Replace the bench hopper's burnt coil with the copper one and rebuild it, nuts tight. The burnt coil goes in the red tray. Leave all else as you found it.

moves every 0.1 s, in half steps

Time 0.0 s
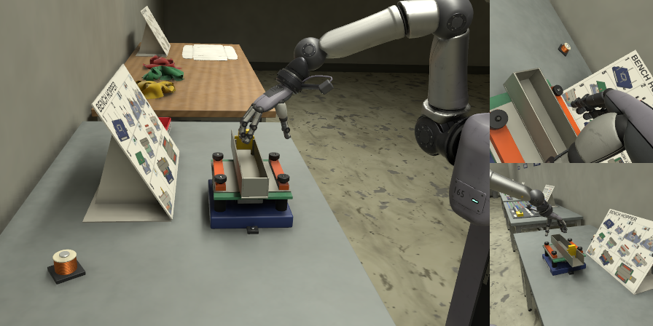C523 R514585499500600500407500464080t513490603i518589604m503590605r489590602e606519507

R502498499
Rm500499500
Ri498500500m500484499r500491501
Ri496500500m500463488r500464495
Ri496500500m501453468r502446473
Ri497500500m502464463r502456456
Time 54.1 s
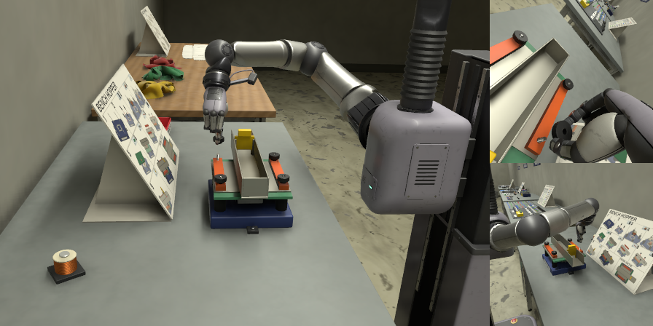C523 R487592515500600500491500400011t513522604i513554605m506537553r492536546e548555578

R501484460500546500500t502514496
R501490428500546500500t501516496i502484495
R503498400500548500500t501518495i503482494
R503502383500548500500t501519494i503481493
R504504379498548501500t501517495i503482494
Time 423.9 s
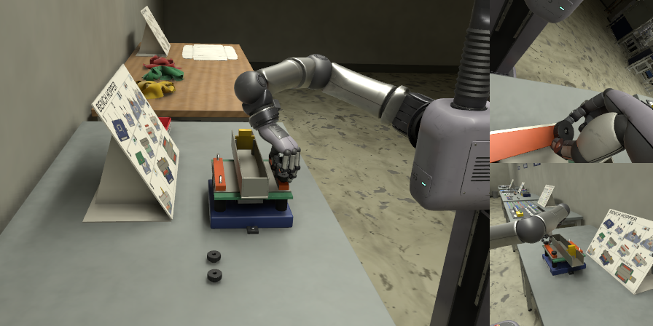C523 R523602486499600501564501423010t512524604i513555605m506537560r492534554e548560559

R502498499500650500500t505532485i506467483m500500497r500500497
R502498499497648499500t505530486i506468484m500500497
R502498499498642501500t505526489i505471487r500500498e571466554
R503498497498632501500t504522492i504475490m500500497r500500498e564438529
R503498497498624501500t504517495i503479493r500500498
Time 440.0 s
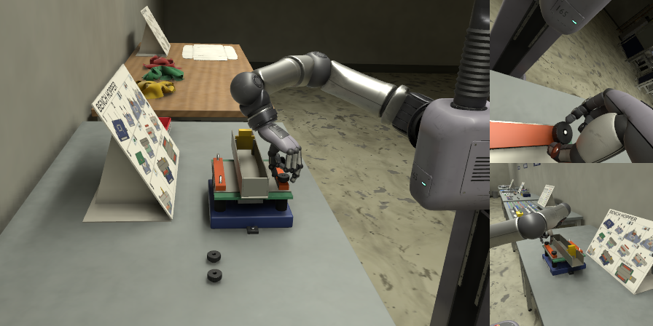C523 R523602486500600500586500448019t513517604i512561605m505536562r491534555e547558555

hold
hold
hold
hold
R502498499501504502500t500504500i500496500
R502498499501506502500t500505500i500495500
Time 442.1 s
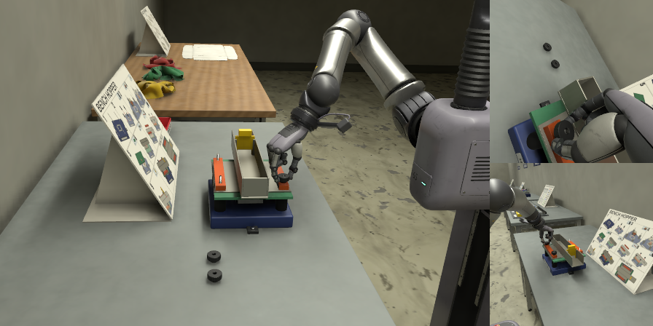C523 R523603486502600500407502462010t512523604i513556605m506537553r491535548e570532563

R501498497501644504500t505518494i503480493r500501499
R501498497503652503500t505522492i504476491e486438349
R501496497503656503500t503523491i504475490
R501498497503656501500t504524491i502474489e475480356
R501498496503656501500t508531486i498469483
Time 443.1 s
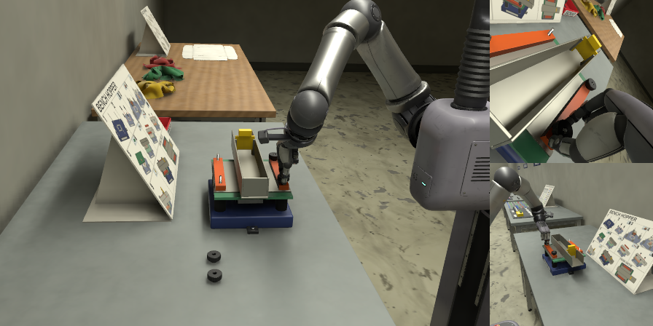C523 R523603486500600499487501599010t516524604i512555605m506537553r491536547e562523518

Rt500509498i501491498
Rt500507498i501492498
Rt500506498i501493498
R501498497500492500500t500503499i500497499
R501498497500478500500t501500500i500500499
R502494499500440500500t500499500i500501500e513488534
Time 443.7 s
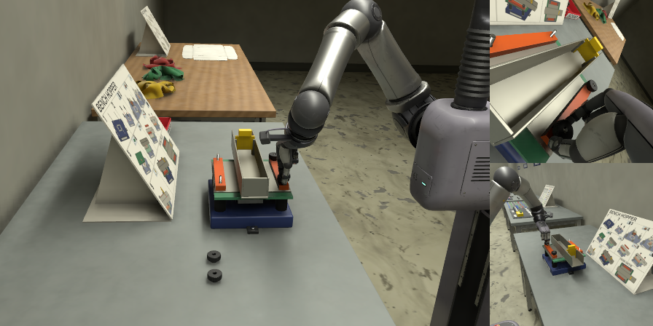C523 R523603486500600500480500598013t516522604i512558605m506537553r491536547e562523518

R504490501500398500500t500497500i500502500
R506484500500366500500t500496500i500503500e532480597
R511480501500352500500t498495500i500504500m500499504r500499503e537490623
R508482499500346500500i501502500m500499506r500499504e530510642
R506488498500346500500t497498500m500499507r500499504e524534654
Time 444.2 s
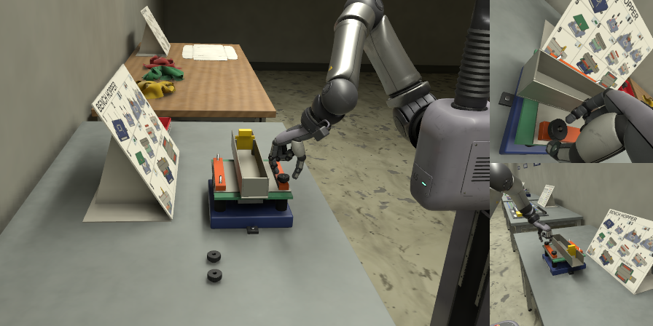C523 R524600486501600500408501539019t515517604i513562605m506536557r491535550e568521538

R504496499500346500500m500500505r500499505e516560657
R502498499498346501500m500500504r500499504
R502500499499354503500r500499503
R500498500499366503500r500500502
R499500498499376503500e483596577
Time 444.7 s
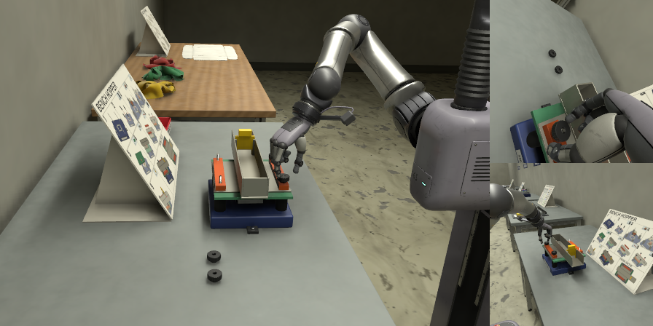C523 R525600486501600501421502439019t513517604i513561605m506536562r491534555e571535566

R497498497499380503500
R497500499498380501500
R498500501498374501500e454576509
R500498500498366501500
R499502498498356501500
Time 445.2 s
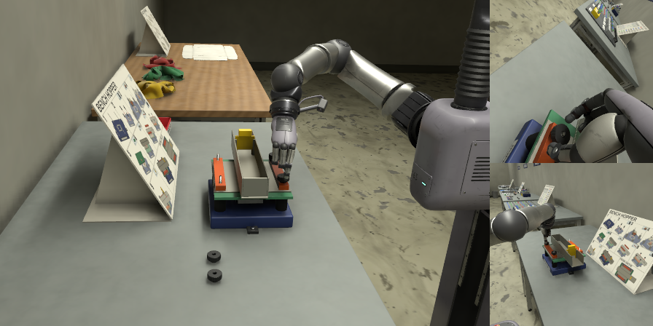C523 R525600486501600501488502401019t513517604i513561605m506536562r491534556e563552572

R497508497498348501500
R496514495498344501500e414534413
R496516493497344499500
R496514495497370499500
R499508496497418499500
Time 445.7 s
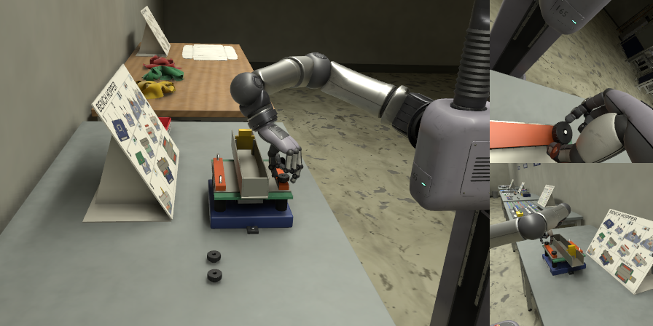C523 R523602486500600500582500443019t513517604i513561605m506536562r491534556e546559555

hold
hold
hold
hold
R501500497503504501500t499504500i499496500
R501498497503508501500i499495500
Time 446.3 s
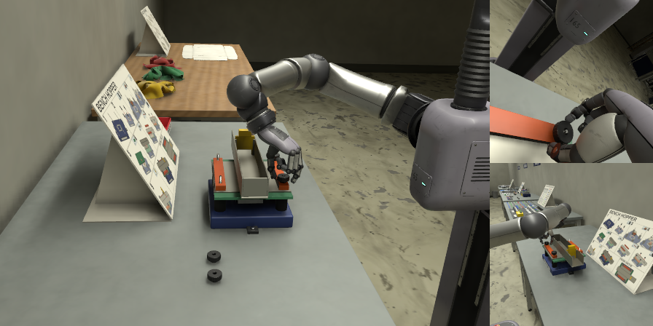C523 R523603486500600500590500456019t513517604i513561605m506536562r491534556e545559552

R502498499500514500500t500504500i500495500
R502498499500526500500t500504500i500496500
R502500499500564500500t500504500
R502500499501606502500t501500500e549494577
R504498499500636500500t502519494i503480493m500500499r500500499
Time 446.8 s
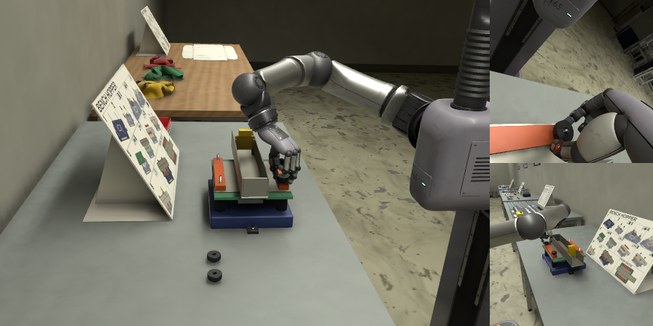C523 R523603486500600501571501430012t512521604i512557606m506536562r491534556e549558559

R504498499498648501500t505534484i507465481m500500497r500500497
R501498497498648501500t505537481i508463478e576472572
R501496497498642501500t505533485i507466482m500500497
R501496497496632501500t505530487i506468484m500500497r500500498
R501496497496624501500t504527489i505471487r500500498
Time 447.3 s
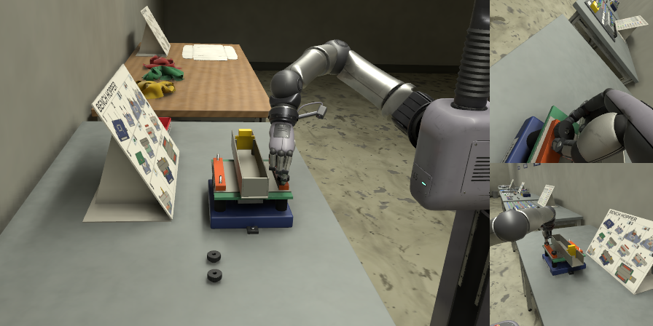C523 R523603486500600502476502403009t511524604i513555605m506536558r491534552e563551572

R501496497498618501500t504521492i504477491m500500497r500500498
R503496497498616501500t503516495i502482494r500500498
R501496497501616502500t503512497i502485496m500500497r500500498e521408436
R502496499501620502500t503507498i502490497r500501498
R500496500501632502500t503506499i501491498m500501498r500501498e494422394
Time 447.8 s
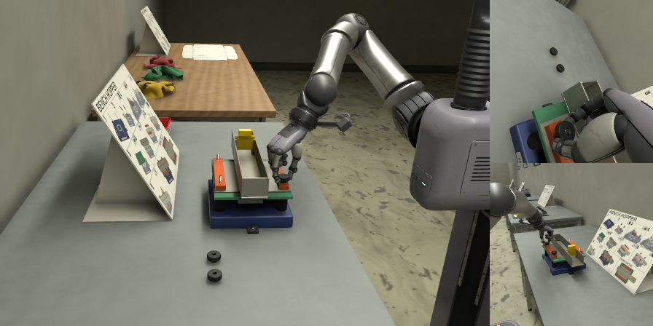C523 R523603486502600500411502454010t512523604i512556606m506536554r491534549e569533563

R500496500501646502500
R499496498501654504500t502509498i502486496r500501499e482438352
R501498497503656503500t502514496i503482494
R501498497503656503500t501514496i503483495r500501499e477478356
R502496499503656501500t502515496i503483495
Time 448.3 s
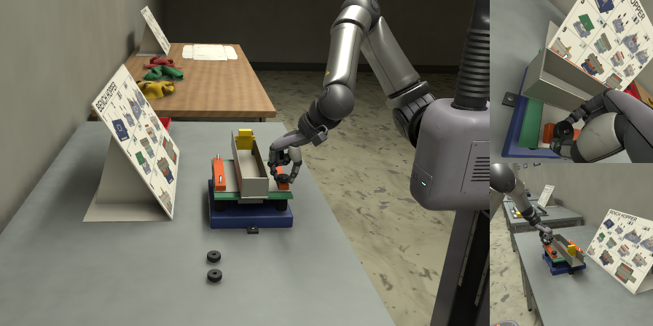C523 R523603486501600498417502556011t513522604i513555605m506537553r491536548e566521535

R504496499503654501500t502517495i503482494e470512390
R505496496502636499500t502516495i502483494
R505498496502590499500t502514496i502485495
Rt502513497i502486496
Rt501512497i502486496
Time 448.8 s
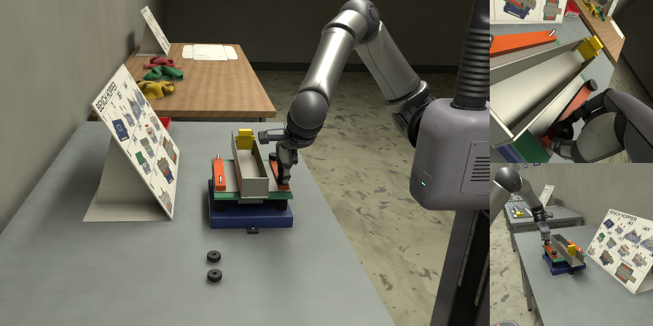C523 R523603486500600499487501599011t513523604i513555606m506537553r491536547e562524519

hold
Rt500510497i501487496
Rt500509498i501489497
R501498497500490500500t500504499i501495499
R501498497500476500500t500499500i500501500
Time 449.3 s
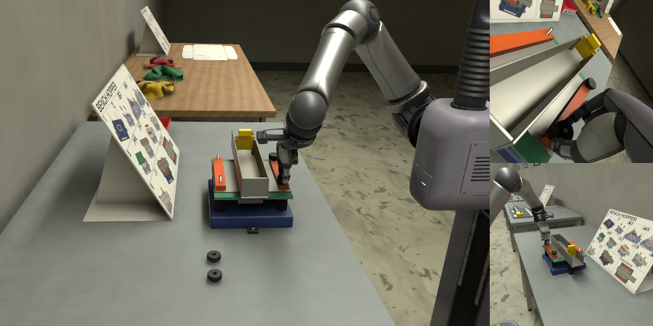C523 R523603486500600499488501599011t513523604i513556606m506537553r491536547e562524518

R504494499500438500500t500498500i500502500e513488534
R506488500500398500500t500497500i500503500
R506484500500366500500t500496500i501503500e532482597
R508480499500350500500t500496500i501504500m500499503r500499503e536492621
R508482499500346500500t499497500i500502499m500499506r500499504e530512642
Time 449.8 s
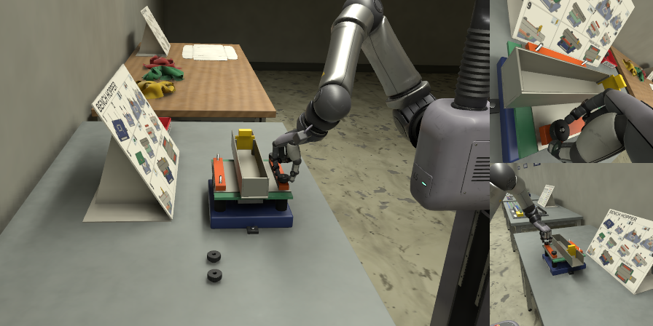C523 R524601486501600499426501567018t513519604i513561606m506537554r491536547e566521532

R506488500501346502500m500499506r500499504e523534652
R504496499501346502500m499500505r500499505e516560657
R504498499500346500500m499500504r500499504
R502500499498354501500r500499504
R500498500499366503500
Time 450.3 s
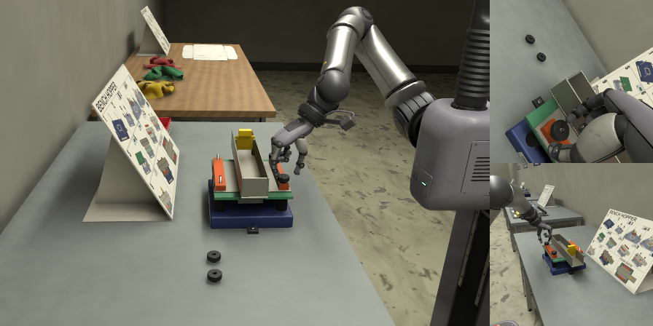C523 R525600486502600501407502463019t513517604i513562605m505536562r491534554e570532563

R497498499499376503500e487596576
R497498499499380503500
R497500499498380501500
R498500501498374501500
R499500498498366501500e439562482
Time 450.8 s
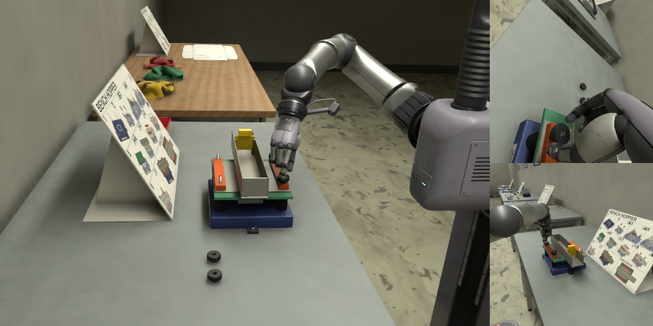C523 R525600486501600501469501405019t513517604i513562605m505536562r491534556e565550573

R499502496498356501500
R498508494498348501500
R496514495498344501500
R496516495497344499500e417528397
R496514495497370499500
